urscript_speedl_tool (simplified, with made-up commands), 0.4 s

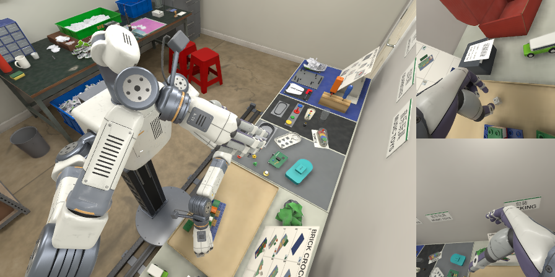R 72 328 321, 60 62 50, 66 -4 -75, 96, tips 15 -12 123, 21 106 124, 4 106 125, -13 107 122, -28 104 102. L -41 982 219, 0 100 0, -7 0 100, 14, tips 15 -27 124, 15 -68 126, 6 -43 73, -10 -40 65, -22 -39 59. Base. Camera 1052, 0 77 64, 100 0 0

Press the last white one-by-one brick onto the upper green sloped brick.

right: speedl(in_tool([0.000, 0.000, 0.000, 0.00, 0.00, 0.00]), a=5)
right: rq_move(0)
right: set_thumb([0.000, 0.000, 0.000])
right: set_index([0.000, 0.000, 0.000])
right: set_middle([0.000, 0.000, 0.000])
right: set_ring([0.000, 0.000, 0.000])
right: set_little([0.000, 0.000, 0.000])
left: speedl(in_tool([0.001, 0.000, 0.016, 0.00, 0.01, 0.01]), a=5)
left: rq_move(217)
left: set_thumb([0.000, 0.000, 0.000])
left: set_index([0.000, 0.000, 0.000])
left: set_middle([0.000, 0.000, 0.000])
left: set_ring([0.000, 0.000, 0.000])
left: set_little([0.000, 0.000, 0.000])
set_base([0.000, 0.000, 0.000])
